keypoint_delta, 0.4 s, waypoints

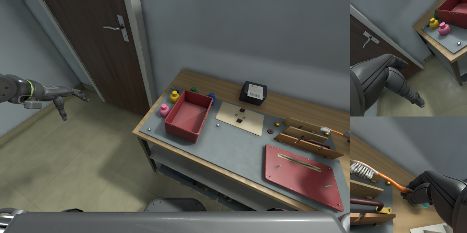R 677 437 215, 26 96 14, 75 -29 59, 0, tips 13 38 104, 22 39 105, 5 39 104, -8 37 47, -18 35 43. L -370 351 314, 0 100 0, -34 0 -94, 81, tips 13 10 103, 18 -89 104, 3 -90 105, -11 -90 102, -24 -88 86. Base. Head 0 52. Camera 1309, 0 79 62, 100 0 0

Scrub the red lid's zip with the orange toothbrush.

R433507496481503504473505512t501518492i495491496m499493496r500499500l500500500 L499500500501501500501500500 B500500501
